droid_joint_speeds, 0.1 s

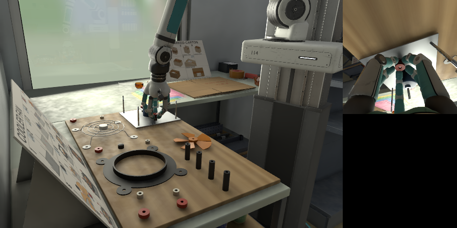R joints 44 47 115 -33 16 76, 373 -355 871, -5 -17 -98, 3 -99 17, 24, tips 0 -20 147, 21 -7 147, 13 17 147, -13 15 147, -20 -6 147. Torso joints 809. Base. Camera 1072 445 1243, -66 -67 -33, -71 70 1

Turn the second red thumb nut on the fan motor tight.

[0.00, 0.00, 0.00, 0.00, 0.00, 0.00, 0.95, 0.000, 0.010, 0.001, 0.019, -0.004, 0.002, 0.000, 0.000, 0.000, -0.011, 0.013, 0.000, 0.015, 0.006, 0.002, 0.000, 0.000, 0.000, 0.00]
